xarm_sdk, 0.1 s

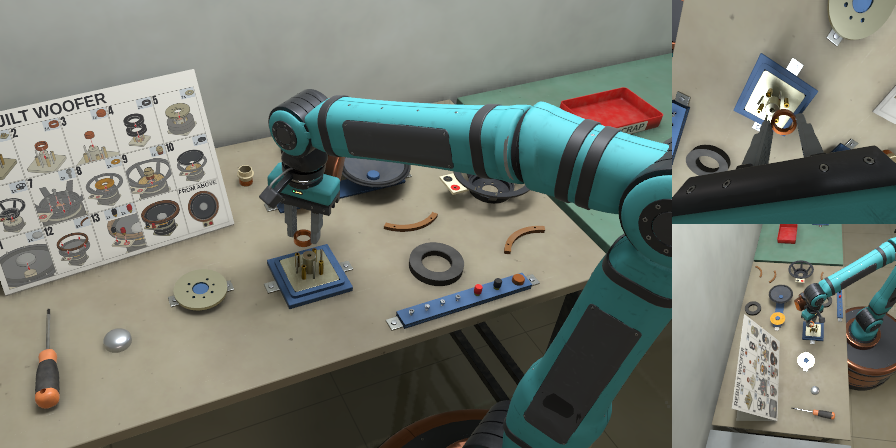R 423 272 94, 0 0 -100, 60 80 0, 33. Camera -450 467 901, 72 -21 -66, -25 -97 3
arm.set_servo_cartesian([422.7, 272.2, 94.5, 179.9, 0.2, 143.1])
arm.set_gripper_position(257)

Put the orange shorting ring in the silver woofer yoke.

arm.set_servo_cartesian([405.0, 266.1, 82.6, 180.2, -0.1, 143.2])
arm.set_gripper_position(0)
